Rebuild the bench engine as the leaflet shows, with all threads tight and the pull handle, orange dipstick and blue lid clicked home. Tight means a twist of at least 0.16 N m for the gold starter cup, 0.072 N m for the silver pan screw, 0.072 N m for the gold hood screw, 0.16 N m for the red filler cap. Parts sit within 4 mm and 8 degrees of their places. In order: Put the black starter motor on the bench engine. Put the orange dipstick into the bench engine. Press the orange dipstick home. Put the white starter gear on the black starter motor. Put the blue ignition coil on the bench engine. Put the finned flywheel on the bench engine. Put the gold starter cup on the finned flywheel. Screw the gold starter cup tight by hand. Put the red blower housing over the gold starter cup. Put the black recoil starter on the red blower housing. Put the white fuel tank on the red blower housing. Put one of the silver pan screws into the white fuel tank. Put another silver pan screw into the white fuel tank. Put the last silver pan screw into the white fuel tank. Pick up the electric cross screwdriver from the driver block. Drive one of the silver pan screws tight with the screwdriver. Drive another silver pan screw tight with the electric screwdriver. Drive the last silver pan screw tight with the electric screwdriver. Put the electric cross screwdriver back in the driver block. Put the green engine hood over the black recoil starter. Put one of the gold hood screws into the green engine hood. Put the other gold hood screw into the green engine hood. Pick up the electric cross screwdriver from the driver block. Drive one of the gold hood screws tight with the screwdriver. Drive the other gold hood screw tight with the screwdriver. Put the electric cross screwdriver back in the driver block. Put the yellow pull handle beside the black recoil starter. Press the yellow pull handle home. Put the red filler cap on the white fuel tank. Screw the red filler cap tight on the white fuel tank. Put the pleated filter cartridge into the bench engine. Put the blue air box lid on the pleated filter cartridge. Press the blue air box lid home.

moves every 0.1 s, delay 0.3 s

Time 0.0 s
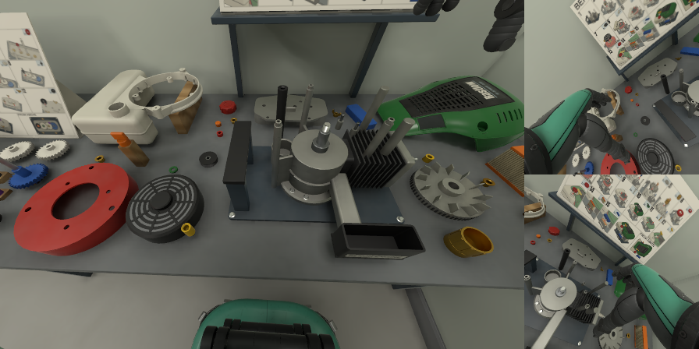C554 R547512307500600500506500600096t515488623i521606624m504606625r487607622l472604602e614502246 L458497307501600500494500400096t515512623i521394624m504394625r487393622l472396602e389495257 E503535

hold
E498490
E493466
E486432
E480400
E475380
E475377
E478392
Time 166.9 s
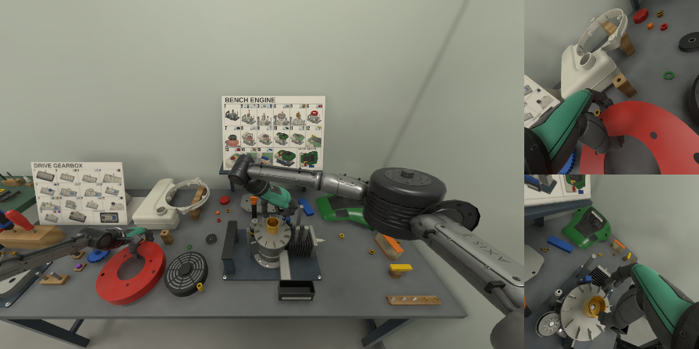C537 R512614349500600500599500512059t515510625i524584626m506584626r490540566l479539559e557552301 L384660346500600492500492400051t515486624i524420625m507420625r490459557l478458551e379561257 E500535

R527497500499484500500e533488493 L545470510
R527498500500485500500e533491491 L547474509
R526497500500485500500 L547474510500500500500
R526497499500484500500 L548476509
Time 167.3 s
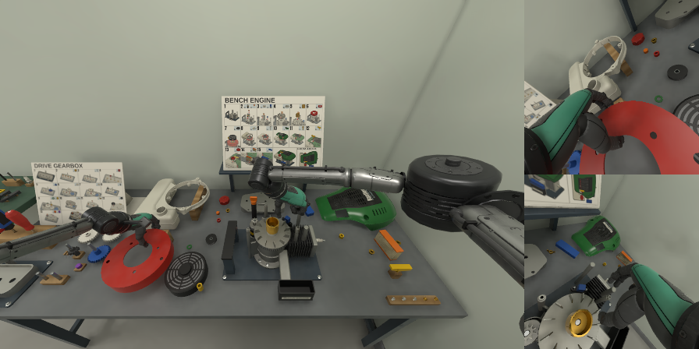C537 R522613349500600500595500531059t515510625i524584626m506584626r490540566l479539559e571545300 L394645349500600492500492400051t515485624i524420625m507420625r490458556l478458551e377555255 E500535

R526497500500484500500 L548477509e510501520
R527497500500485500500 L549477509
R527497500500485500500 L549478510
R526497500500485500500 L549479509
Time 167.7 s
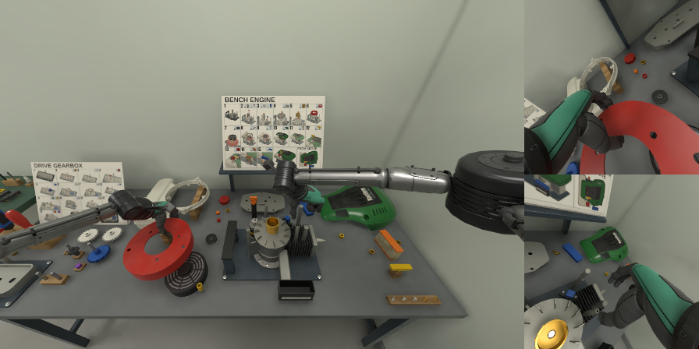C537 R534612349500600500584500554059t515510625i524584626m506584626r490540566l479539559e585542295 L416633353500600492500492400051t515485624i524420625m507420625r490458556l478458551e379556260 E500535

R526497500500484500500 L550480509
R526497500500484501500 L550480509
R526497500500485501500 L550481509e525501528
R526497500500485500500 L550483509e528500528
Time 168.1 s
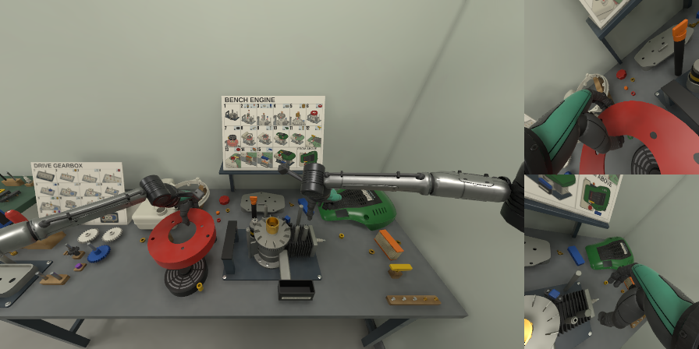C537 R544611349500600500571500570059t515510625i524584626m506584626r490540566l479539559e598539287 L434625356500600492500492400051t515485624i524420625m507420625r490458556l478458551e385558270 E500535

R526497500500484500500 L550483509e531500528
R526497500500484500500 L550484509e533501526
R527497500500485500500 L551485508e536500525
R526496500500485500500 L552485508e538498524
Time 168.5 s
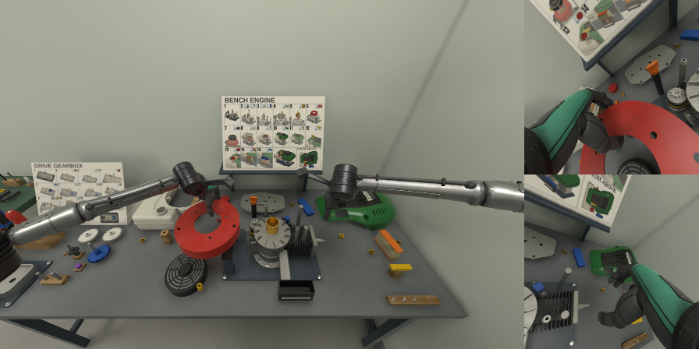C537 R555610349500600500554500584059t515510625i524584626m506584626r490540566l479539559e609538277 L456618360500600491499491400051t515485624i524420625m507420625r490458556l478458551e395559281 E500535

R526497500500485501500 L552487508e541497522
R525497500500485501500 L552490508e543498519
R524496500501486500500 L551492507e545497516
R522497500500487500500 L549502505e545500512
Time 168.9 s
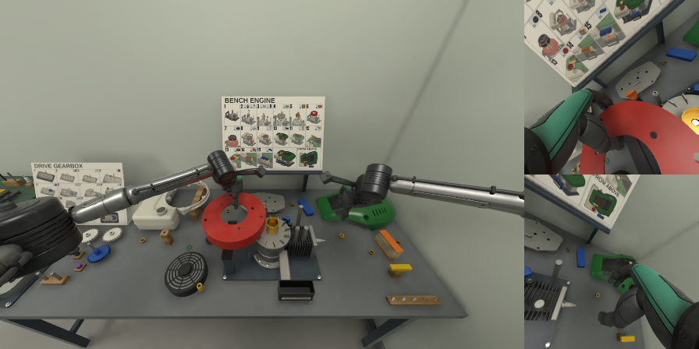C537 R567608350500600500530500595059t515510625i524584626m506584626r490540566l479539559e617537265 L480611364500600491499491400051t515485624i524420625m507420625r490458556l478458551e411559292 E500535

R518497500500489500500 L543510503e541503507
R513498500500492500500 L526515501e525506502
R509499500500495500500 L509514500e509506499
R503499500500497500500 L499509499e501504499
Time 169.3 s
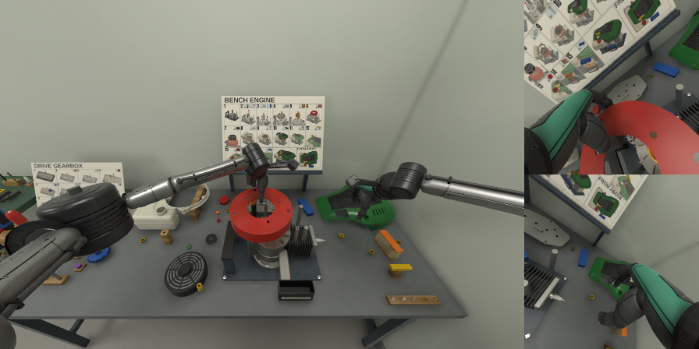C537 R576607350500600500512500599059t515510625i524584626m506584626r490540566l479539559e622537256 L499609367500600491499491400051t515485624i524420625m507420625r490458556l478458551e429558299 E500535

Le499501499
hold
R501500499
R501500499
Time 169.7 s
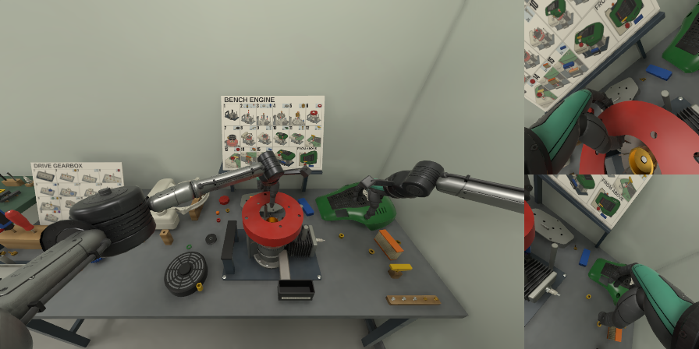C537 R582607350500600500500500600059t515510625i524584626m506584626r490540566l479539559e623537253 L508615367499600491499491400051t516485624i524420625m507420625r490458556l478458551e436561299 E500535

hold
hold
hold
hold
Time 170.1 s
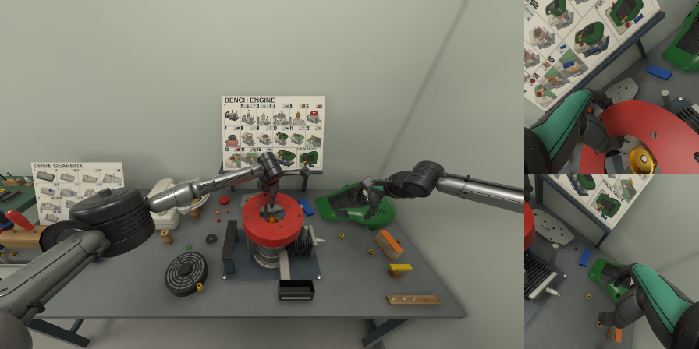C537 R582607350500600500500500600059t515510625i524584626m506584626r490540566l479539559e623538253 L508615367500600491499491400050t516485624i524420625m507420625r490458556l478458551e436561299 E500535

L502502500499501501500
L504506500499501503500
L504510499
L502512499
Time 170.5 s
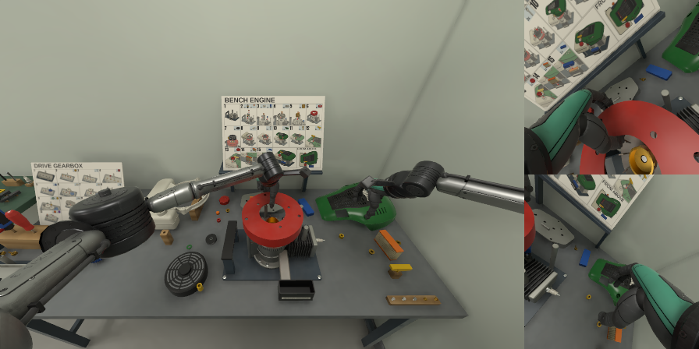C537 R582607350500600500500500600059t515510625i524584626m506584626r490540566l479539559e623538253 L508615367500600491499491400050t516485624i524420625m507420625r490458556l478458551e436561299 E500535

L500513499t499483497i500511499r500499499
L499513499499501500500
L499513499
L500512500
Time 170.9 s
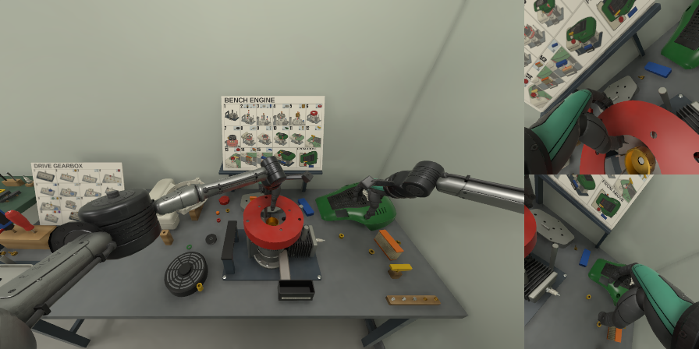C537 R582607350500600500500500600059t515510625i524584626m506584626r490540566l479539559e623538253 L509619367497600491499491400050t516485624i524420625m507420625r490458556l478458551e439562299 E500535

L500508500
hold
Lt502482498i499510499m499510498
L500498499
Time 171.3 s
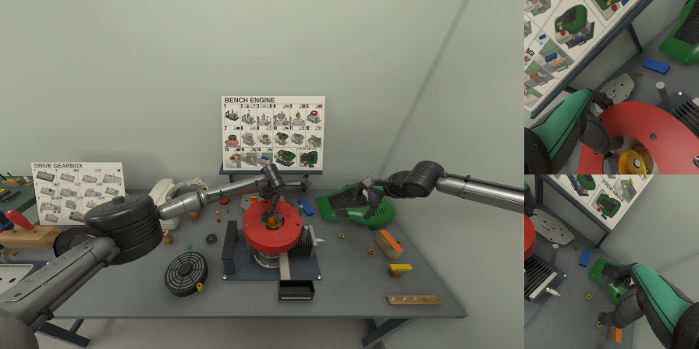C537 R582607350500600500500500600059t515510625i524584626m506584626r490540566l479539559e623538253 L509625367497600491498490400050t514486624i524420625m507420625r490457556l478458551e440565298 E500535

hold
hold
hold
L500499500499499500500
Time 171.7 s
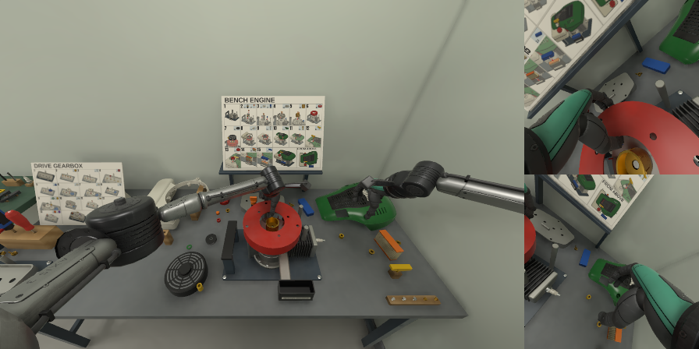C537 R582607350500600500500500600059t515510625i524584626m506584626r490540566l479539559e623538253 L509626367497600491498491400051t515486624i524420625m506420625r490457556l478458551e440565298 E500535

L500500499500497501500
L500501499
L500503499
L500503500
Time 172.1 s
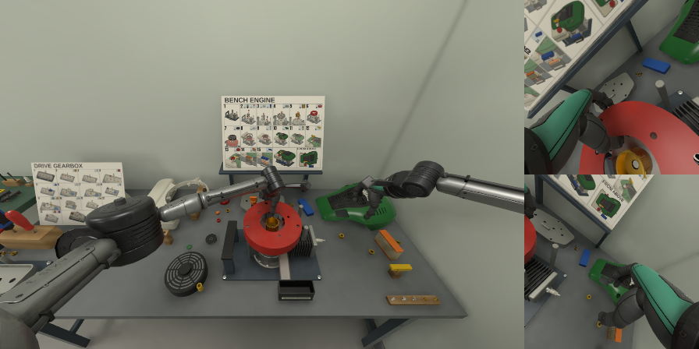C537 R582607350500600500500500600059t515510625i524584626m506584626r490540566l479539559e623538253 L509626367497600491498491400051t515486624i524420625m506420625r490457556l478458551e440565298 E500535

L500503500
L500503500
L499504499
L500504499
